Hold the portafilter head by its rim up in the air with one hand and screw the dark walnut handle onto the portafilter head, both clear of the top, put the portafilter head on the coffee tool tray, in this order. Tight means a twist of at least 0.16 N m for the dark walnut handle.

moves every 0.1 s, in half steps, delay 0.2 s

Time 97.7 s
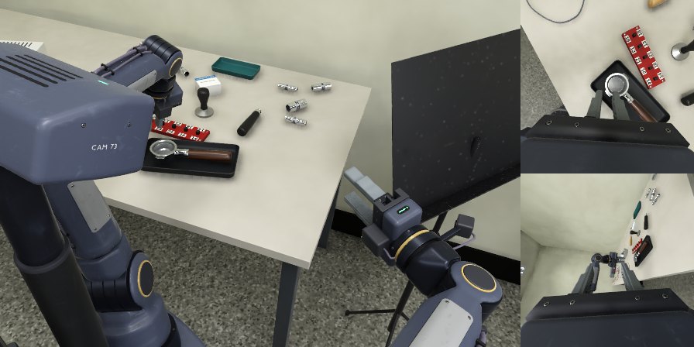C541 R541615381452500587519598510050e518600272 L441656471477593528579501561018e422597384

hold
hold
L499498498
hold
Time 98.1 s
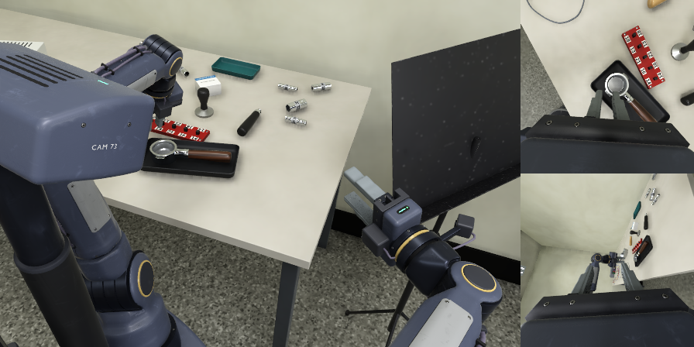C541 R541615381452500587519598510050e518600272 L441656471477593528579501561018e422597384

hold
hold
hold
hold
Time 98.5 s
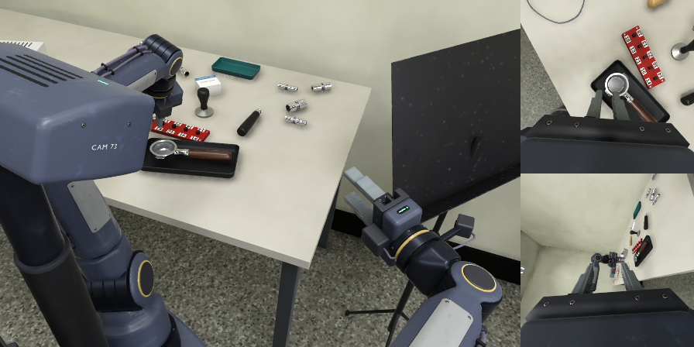C541 R541615381452500587519598510050e518600272 L442656471477593528579501561018e421597384

done
